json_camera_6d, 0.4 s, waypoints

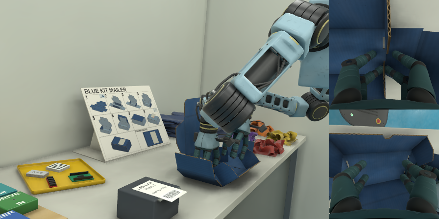R 243 159 1173, -27 96 -7, -48 -19 -86, 75, tips 19 -45 131, 19 46 131, -19 45 131, -19 -46 131. L 134 204 1099, -6 99 15, -55 9 -83, 32, tips 19 24 131, 19 -24 131, -19 -7 126, -19 7 126. Base. Camera 392, 6 -99 -15
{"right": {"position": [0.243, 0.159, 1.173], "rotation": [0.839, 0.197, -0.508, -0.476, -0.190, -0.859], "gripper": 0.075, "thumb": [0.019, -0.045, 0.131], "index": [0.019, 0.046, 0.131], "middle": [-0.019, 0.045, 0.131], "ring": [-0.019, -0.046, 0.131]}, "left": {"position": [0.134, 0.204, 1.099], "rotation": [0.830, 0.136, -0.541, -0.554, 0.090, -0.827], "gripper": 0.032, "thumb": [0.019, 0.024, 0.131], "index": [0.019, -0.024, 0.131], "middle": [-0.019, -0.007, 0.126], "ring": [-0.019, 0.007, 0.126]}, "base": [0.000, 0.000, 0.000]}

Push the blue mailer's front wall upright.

{"right": {"position": [0.274, 0.159, 1.123], "rotation": [0.798, 0.397, -0.454, -0.289, -0.409, -0.866], "gripper": 0.039, "thumb": [0.019, -0.025, 0.131], "index": [0.019, 0.027, 0.131], "middle": [-0.019, 0.027, 0.131], "ring": [-0.019, -0.027, 0.131]}, "left": {"position": [0.134, 0.206, 1.099], "rotation": [0.830, 0.130, -0.543, -0.555, 0.089, -0.827], "gripper": 0.032, "thumb": [0.019, 0.024, 0.131], "index": [0.019, -0.024, 0.131], "middle": [-0.019, 0.005, 0.120], "ring": [-0.019, -0.005, 0.120]}, "base": [0.000, 0.000, 0.000]}
